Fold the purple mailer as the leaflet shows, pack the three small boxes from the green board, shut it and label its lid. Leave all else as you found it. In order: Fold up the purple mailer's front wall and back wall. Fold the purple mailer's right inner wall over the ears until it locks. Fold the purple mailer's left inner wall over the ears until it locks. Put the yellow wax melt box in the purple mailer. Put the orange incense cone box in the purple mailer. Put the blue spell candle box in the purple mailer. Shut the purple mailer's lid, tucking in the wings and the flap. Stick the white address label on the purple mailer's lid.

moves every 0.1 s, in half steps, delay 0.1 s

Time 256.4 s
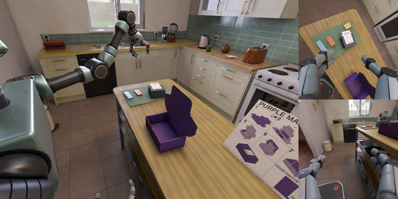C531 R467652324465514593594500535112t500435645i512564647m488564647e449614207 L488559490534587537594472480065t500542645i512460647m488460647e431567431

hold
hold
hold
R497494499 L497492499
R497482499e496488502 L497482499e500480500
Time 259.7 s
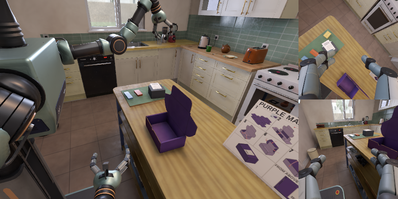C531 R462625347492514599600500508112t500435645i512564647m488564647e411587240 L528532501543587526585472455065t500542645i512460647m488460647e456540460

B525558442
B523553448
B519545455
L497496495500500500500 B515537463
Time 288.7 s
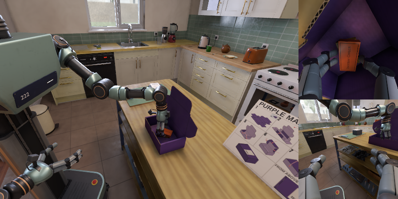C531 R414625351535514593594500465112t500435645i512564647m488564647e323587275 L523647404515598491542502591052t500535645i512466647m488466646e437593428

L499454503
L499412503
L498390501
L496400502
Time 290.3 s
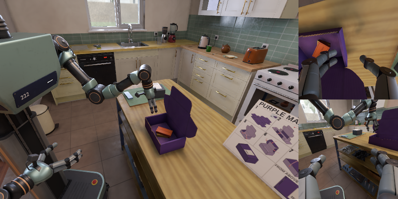C531 R414625351535514593594500465112t500435645i512564647m488564647e323587275 L505627434521597506478499598056t500537645i512464647m488464646e425607438

L468532553504466498500
L487510519500488500500
L498498501500498500500
hold
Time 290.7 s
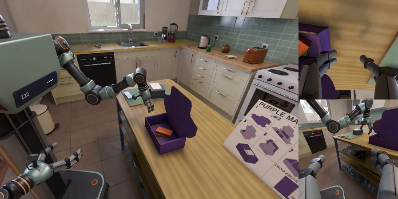C531 R414625351535514593594500465112t500435645i512564647m488564647e323587275 L500633443520597512458498591056t500537645i512464647m488464646e418613444

L500498500
hold
R496490502e500492500 L497490504e501490502
R496474502e500476500 L498474501e500476500
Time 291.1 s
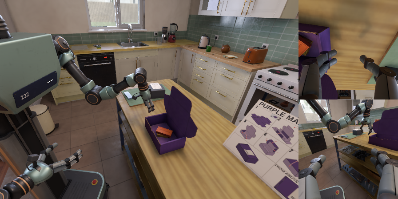C531 R414625351535514593594500465112t500435645i512564647m488564647e323587275 L500633443520597512458497591056t500537645i512464647m488464646e418613444

R498458501e501460497 L498458501e502460499
R498448501e505448491 L498448501e504454500
R498444501e506444488 L498446501e504452500
R498448501e505448491 L498448501e503454501
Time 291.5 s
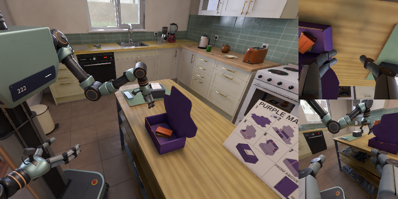C531 R414616351535514593594500465112t500435645i512564647m488564647e323579274 L500624443521597512458497591056t500537645i512464647m488464646e418606444

R499452503e501454497 L498452501e502456499
R497460504e497464504 L498458501e500460500
R496458502e497464504 L498460501e500460500
R498464501e496468511 L499464503e496458502
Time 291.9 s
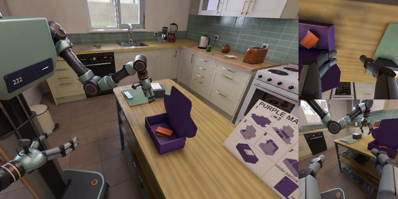C531 R414607351535514593594500465112t500435645i512564647m488564647e324569273 L500614443520597512458497591056t500537645i512464647m488464646e419597444

R498476501e493482519 L497476504e495466503
hold
hold
L498500501
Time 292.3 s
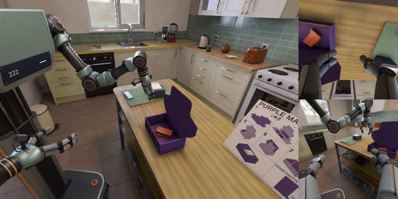C531 R414603351535514593594500465112t500435645i512564647m488564647e323565276 L500610443520597512458497591056t500537645i512464647m488464646e418590444

hold
hold
L471506545501470497500
L445516590502440495500
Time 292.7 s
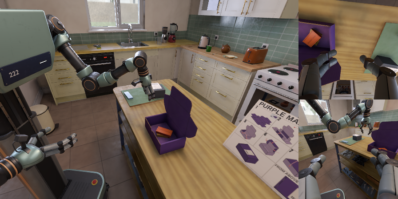C531 R414603351535514593594500465112t500435645i512564647m488564647e323565275 L500611443520597513456497590056t500537645i512464647m488464646e418590444

L433522614505428491500
L433522616506426488500
L433522614504426489500
L433522611500426491500
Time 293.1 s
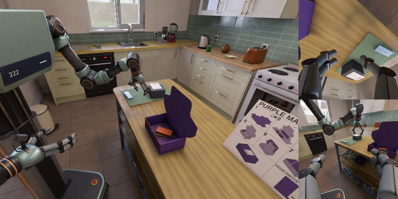C531 R414603351535514593594500465112t500435645i512564647m488564647e323565275 L486615466517595526417500556056t500537645i512464647m488464646e407595460

L436522608502426495500
L437520610501426497500
L436522612502424499500
L434520613503424496500
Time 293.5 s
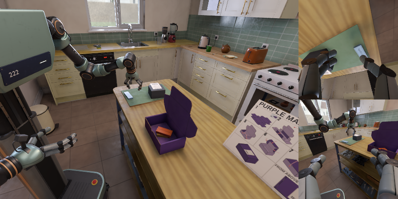C531 R414603351535514593594500465112t500435645i512564647m488564647e323565276 L472620489505594532400503507056t500537645i512464647m488464646e397590486

L433522611503424496500
L440518602502430495500
L462510565503456496500
L484500523502482499500
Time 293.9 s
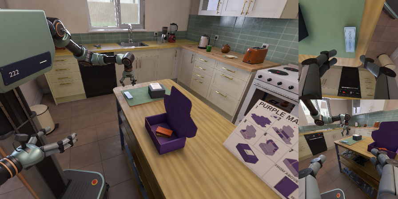C531 R414603351535514593594500465112t500435645i512564647m488564647e323565276 L459625512490594533410506457056t500537645i512464647m488464646e389574509

L497498499
hold
hold
hold
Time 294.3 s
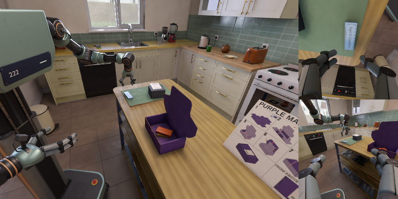C531 R414603351535514593594500465112t500435645i512564647m488564647e323565276 L459625512489594533411505454056t500537645i512464647m488464646e388571511

hold
hold
L499498498
hold
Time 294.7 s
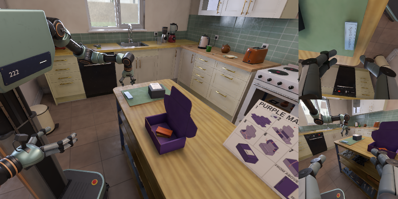C531 R414603351535514593594500465112t500435645i512564647m488564647e323565276 L459625513489594533411505454056t500537645i512464647m488464646e388571511

hold
L497498499
L497522499
L498562501
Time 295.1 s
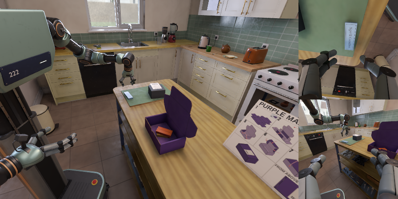C531 R414603351535514593594500465112t500435645i512564647m488564647e323565275 L459625512489594533411506454056t500537645i512464647m488464646e388572511

L499590503
L500596500
L500578500
L497552499
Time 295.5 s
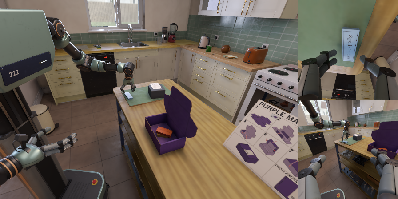C531 R414603351535514593594500465112t500435645i512564647m488564647e323565275 L459643512488594533411505454056t500537645i512464647m488464646e387581502

L497530499
hold
L498500501
hold
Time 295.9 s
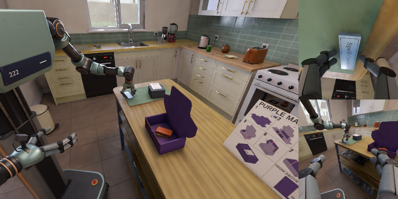C531 R414603351535514593594500465112t500435645i512564647m488564647e323565275 L459649512489594533411506454056t500537645i512464647m488464646e387585498

hold
Lt500492500i500509500m500508500
Lt500488500i500512500m500512500
Lt500488500i500512500m500512500
Lt500498500i500502500m500501500
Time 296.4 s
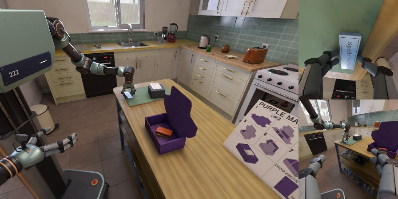C531 R414603351535514593594500465112t500435645i512564647m488564647e323565275 L459649513489594533411506454040t500529645i512472647m488473646e387584498

Lt500497499i500504499m500502500
Lt500493498i500507498m500505499
Lt500490497i500508497m500507498
Lt500494499i500505499m500504499
Lt500494499i500506499m500504499
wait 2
L500452500
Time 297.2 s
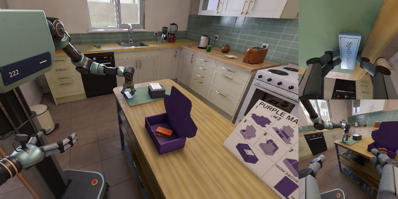C531 R414603351535514593594500465112t500435645i512564647m488564647e323565275 L459649513489594533411506454035t500527645i512474647m488475646e387584498

L500406500
L498382501t500493498i500507498m500503499
L496392500t500492498i500508498m500503500
L498430501t500491498i500509498m500504500
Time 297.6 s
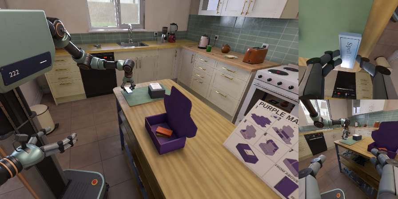C531 R414603351535514593594500465112t500435645i512564647m488564647e323565276 L459634512489594533411506454033t500526645i512474647m488478646e387577506

L500470500m500505499
Lt500490498i500510498
hold
L501496493500506500500t500491497
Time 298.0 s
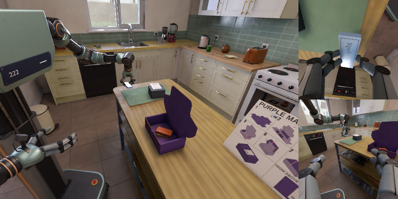C531 R414603351535514593594500465112t500435645i512564647m488564647e323565275 L459625513489594533411506454033t500525645i512474647m488478646e388571511

L520482459500530500500
L542468420499558498500
L553462397500572500500
L556460394500576500500
